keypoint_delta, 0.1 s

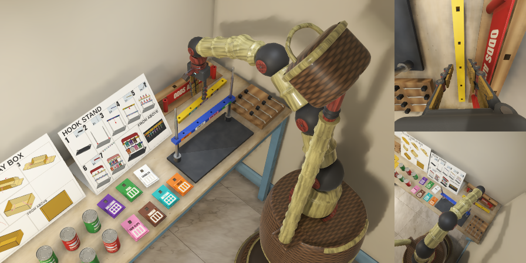R 27 1415 1373, 3 100 5, -76 0 65, 38. Base. Camera 1481, 1 78 63, 100 -1 0

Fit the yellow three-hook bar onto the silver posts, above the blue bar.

R501511500496499504504499497 B500500500
